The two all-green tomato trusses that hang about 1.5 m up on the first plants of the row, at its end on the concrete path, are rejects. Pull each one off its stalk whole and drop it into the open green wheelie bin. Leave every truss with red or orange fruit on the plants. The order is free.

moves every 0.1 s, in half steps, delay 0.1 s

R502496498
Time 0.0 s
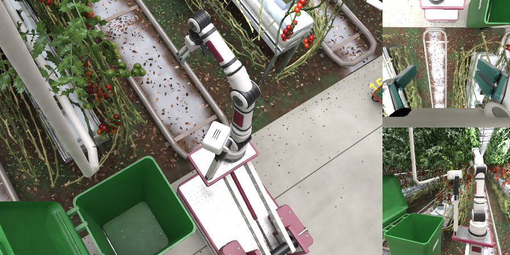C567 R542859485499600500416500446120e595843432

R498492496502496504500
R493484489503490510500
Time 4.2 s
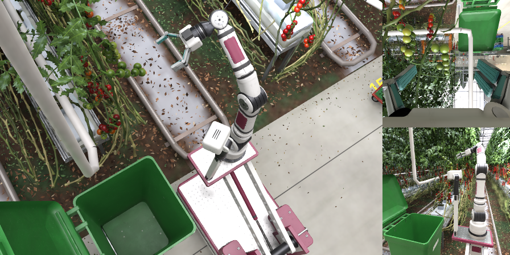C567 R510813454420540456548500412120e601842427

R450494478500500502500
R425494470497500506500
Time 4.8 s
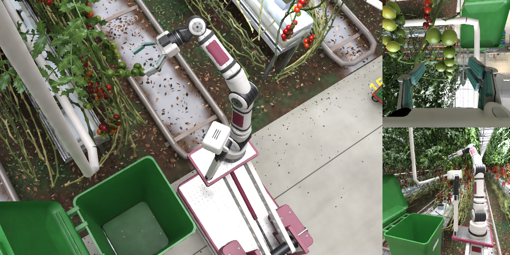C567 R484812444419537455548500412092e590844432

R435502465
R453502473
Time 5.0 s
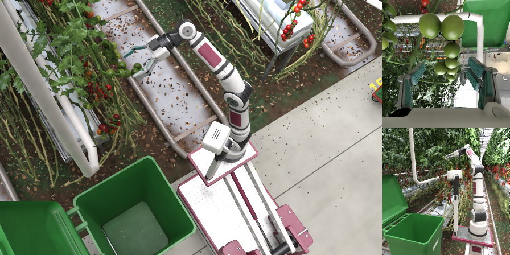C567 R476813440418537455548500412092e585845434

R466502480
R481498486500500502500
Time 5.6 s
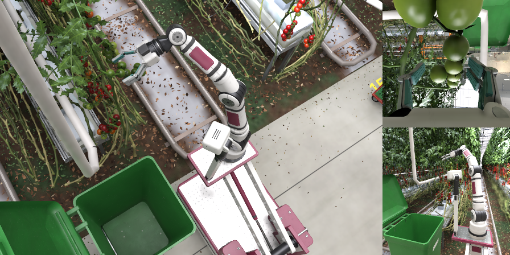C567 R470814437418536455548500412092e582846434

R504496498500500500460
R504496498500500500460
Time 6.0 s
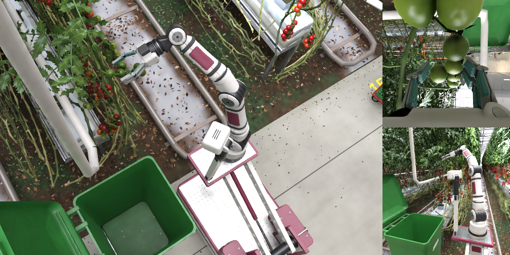C567 R470814437418536455548500412060e582846434

R502496500
hold
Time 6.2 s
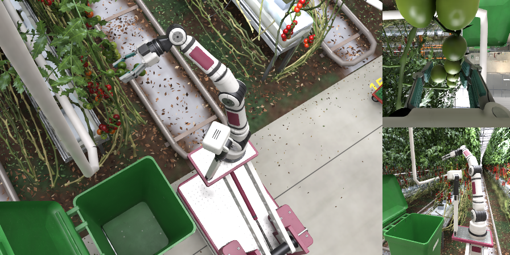C567 R470814437418536455548500412057e582846434

hold
hold
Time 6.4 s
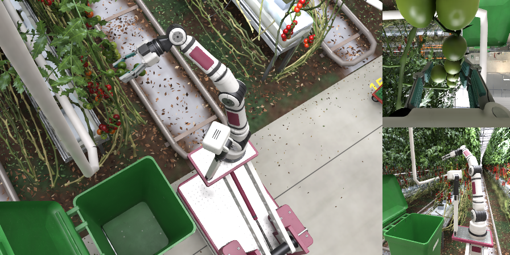C567 R470814437418536455548500412057e582846434

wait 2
R505496494
R507496489
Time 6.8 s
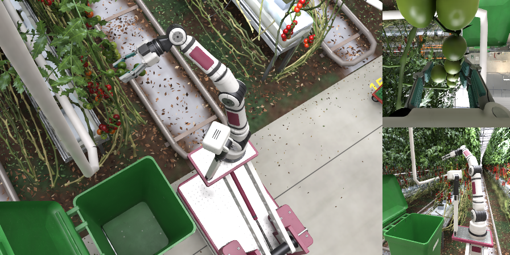C567 R470814437418536455548500412057e582846434

R512496481
R517496474
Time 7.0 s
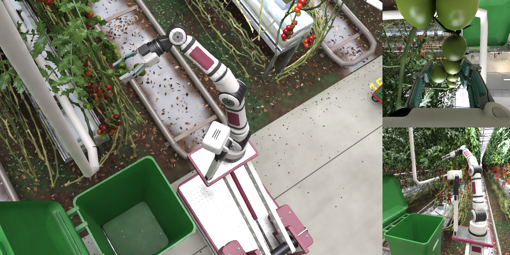C567 R470814437418536455548500412057e582845434

R522496468
R518494482
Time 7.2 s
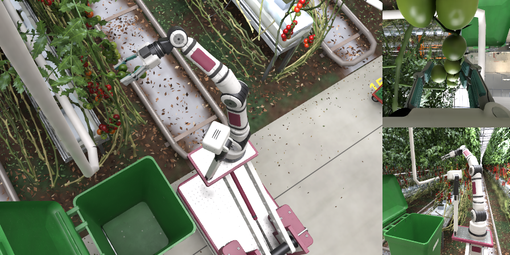C567 R472814433418536455548500412057e586844431

R509496491
hold
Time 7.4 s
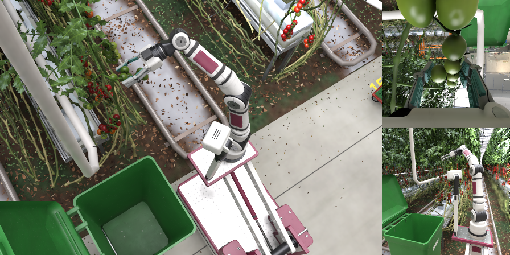C567 R473814432418536455548500412057e587844430

R502496498
hold
R504500496
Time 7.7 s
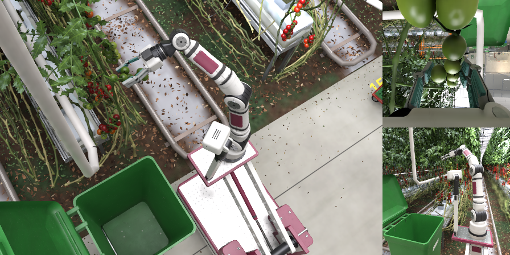C567 R473814432418536455548500412057e587844430

R508518483502494498500
R514540465507488495500
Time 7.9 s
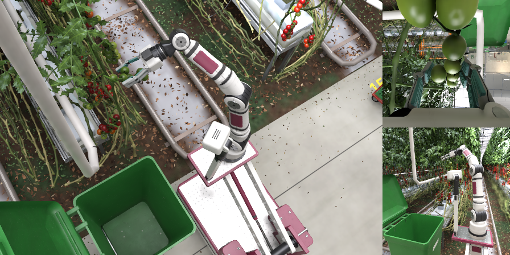C567 R473815431418536455548500413057e588844430

R518562450509482493500
R523576440511480489500
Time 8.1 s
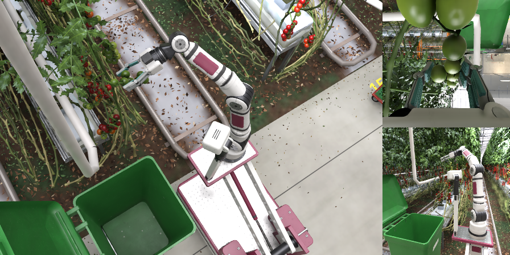C567 R474821427422539451553501415057e592843427

R525584438511478487500
R525584436511476487500
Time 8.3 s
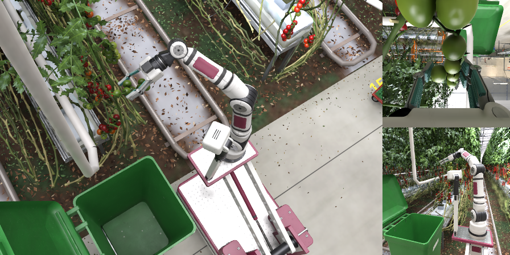C567 R476830420427544447560502420057e595843425

R523582438511476489500
R523584436511476489500
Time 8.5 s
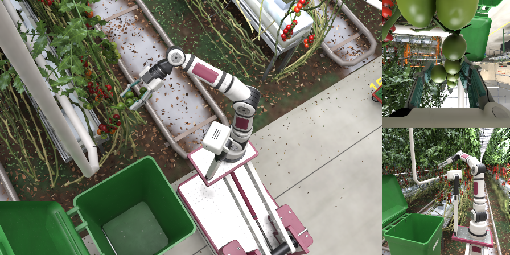C567 R479840414434549443567503425057e597842424

R523584436511478489500
R521586440511480489500
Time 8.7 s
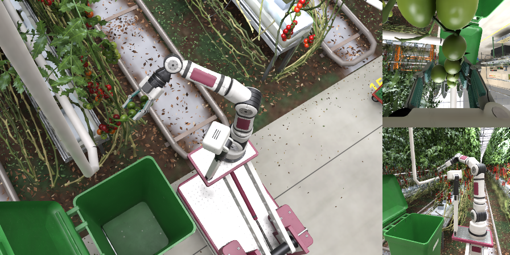C567 R481849407441554439573503432057e598842422

R519586440511480489500
R516584441511480489500
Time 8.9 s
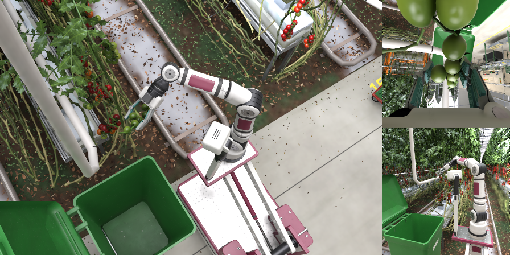C567 R483859400448558438578503437057e598842422

R512586443511482491500
R512588445509484491500
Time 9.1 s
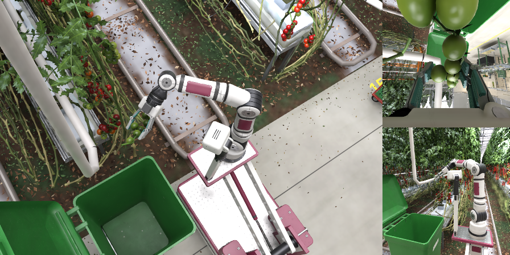C567 R484869394455563436582502443057e597842422

R510588447509484493500
R508590447511484493500
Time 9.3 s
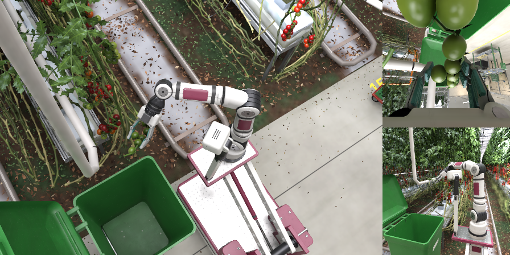C567 R485879388461566436586501449057e595842422

R508588449511486493500
R506588446511488493500
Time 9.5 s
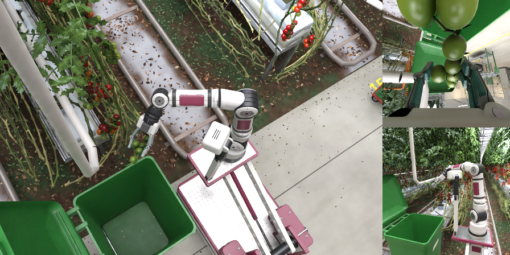C567 R485890382466569436589501454057e592843422

R503588450511490495500
R501590452510490497500
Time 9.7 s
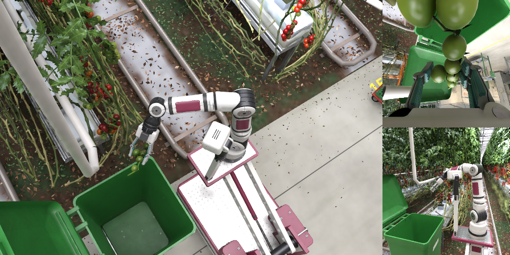C567 R485900376471573438591501458057e589843422

R501592452510490497500
R501590454511490495500
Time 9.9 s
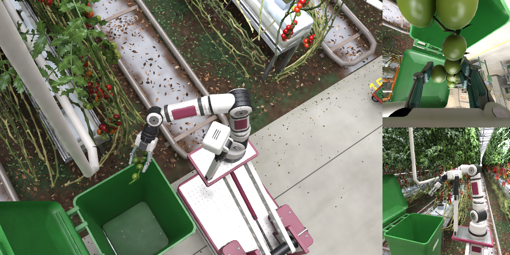C567 R485911371474575439592501462057e584844422

R499592452509490495500
R499588454508492497500e443518488
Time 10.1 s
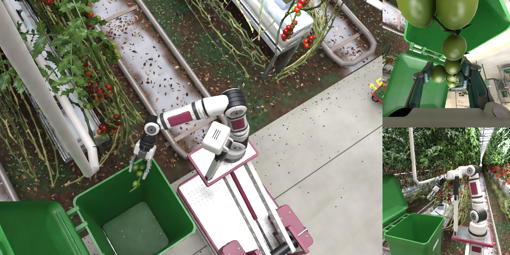C567 R485921366478578441594500465057e577846422

R499590454510492499500
R499590454510492499500
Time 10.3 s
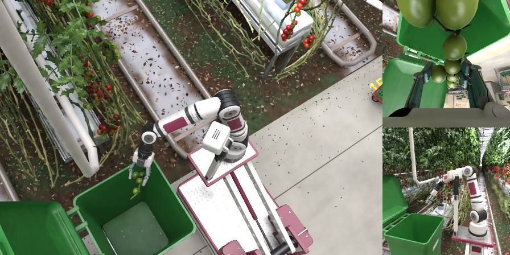C567 R484932360481580443595500469057e570848421

R497590455508494497500
R497590453506494497500
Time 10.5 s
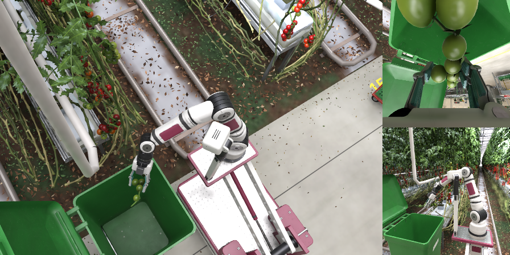C567 R484942355483582446596501471057e563852419

R497590455506494499500
R497592455508496499500
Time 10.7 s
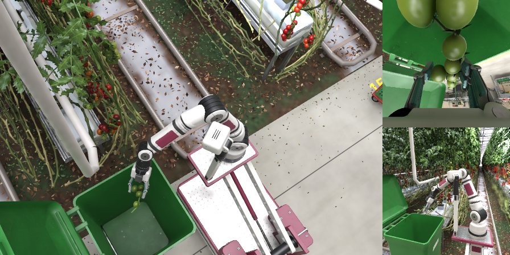C567 R483953350486584447596500474057e555856417

R497590455506498499500
R497590455506498499500
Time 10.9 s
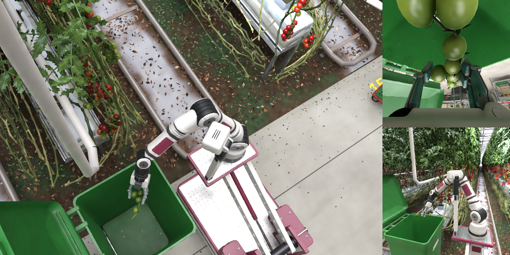C567 R482964345487585449597500475057e548861413

R497590457e445550454
R495590455504500500500e449554452
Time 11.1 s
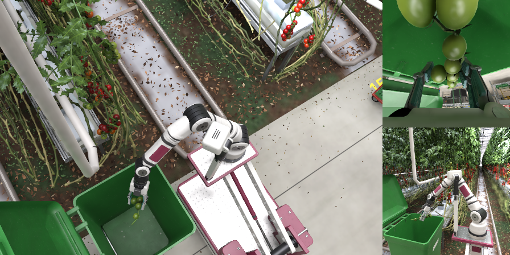C567 R481974340488586451597500476057e542866408

R495590455504500498500
R494586459504500498500
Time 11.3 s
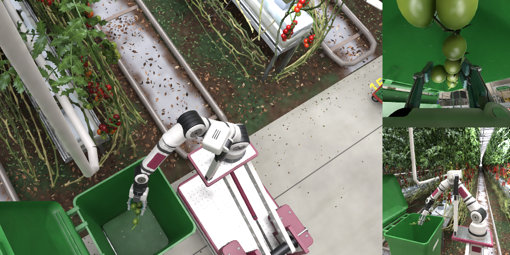C567 R481985335489587452597500476057e536873403

R498570468504500500500
R499548476502502500536
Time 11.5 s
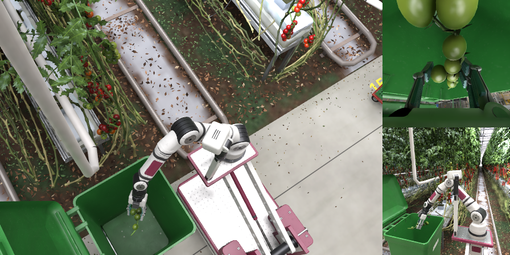C567 R480995331490588453597499477057e532879399

R499522488
hold
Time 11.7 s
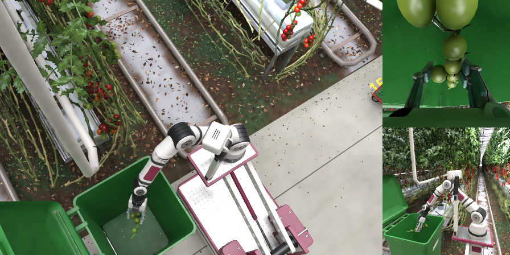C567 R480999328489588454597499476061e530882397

R502496500
hold
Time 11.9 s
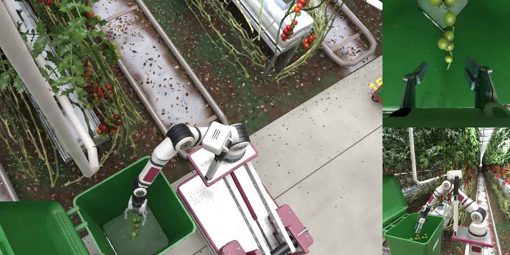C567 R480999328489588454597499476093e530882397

hold
hold
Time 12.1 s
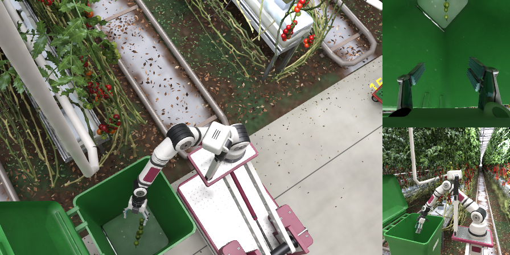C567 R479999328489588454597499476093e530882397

hold
hold
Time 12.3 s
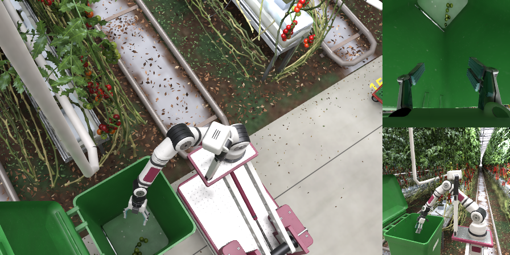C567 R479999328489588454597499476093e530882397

hold
R502496502
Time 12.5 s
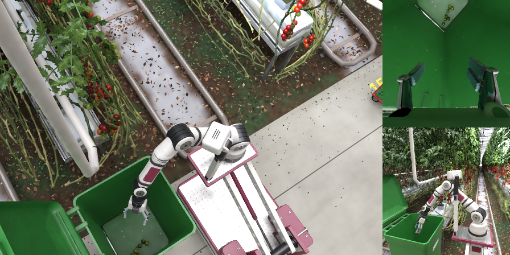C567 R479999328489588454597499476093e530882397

hold
hold
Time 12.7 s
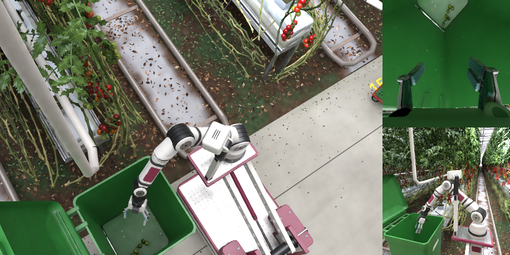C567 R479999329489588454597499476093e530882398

R502496500
hold
R502492502
R506474515
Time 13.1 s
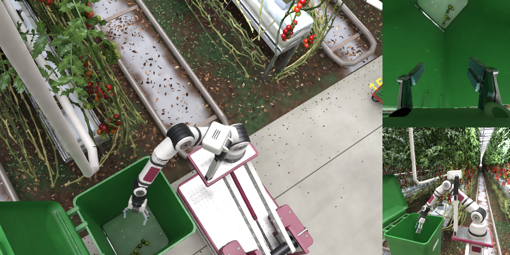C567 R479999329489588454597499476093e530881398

R511452531500500502500
R515430546498500502500
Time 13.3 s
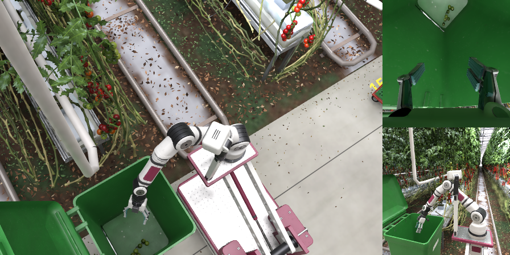C567 R480996331489588454597499476093e533877401

R520416558
R519410562496498500500
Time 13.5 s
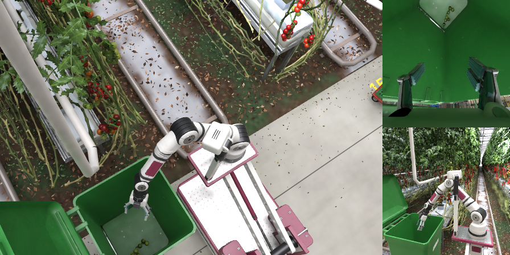C567 R482988337488588453597500475093e538871407

R519410562e559440551
R519410562496500500500e564442543
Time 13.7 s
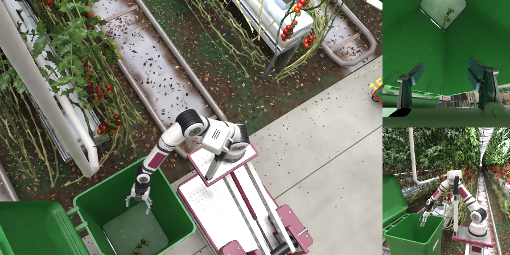C567 R484979344488587452597500476093e544864413

R520412560496502502500
R519412564496502502500
